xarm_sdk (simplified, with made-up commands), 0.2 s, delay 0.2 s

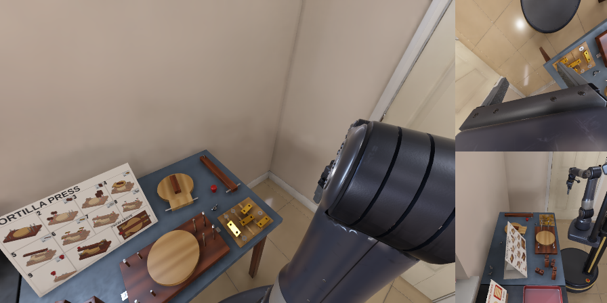R 296 -282 1106, 0 0 -100, -1 100 0, 104. Base. Camera 24 131 1566, 76 -19 -61, -25 -97 0
arm.set_servo_cartesian([295.7, -282.2, 1106.3, 180.0, -0.1, -179.5])
arm.set_gripper_position(803)
base.move(0.0, 0.0, 0.0)

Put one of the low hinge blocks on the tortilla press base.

arm.set_servo_cartesian([296.9, -183.5, 1084.2, 179.7, 0.0, -178.7])
base.move(0.1, -0.2, 0.0)
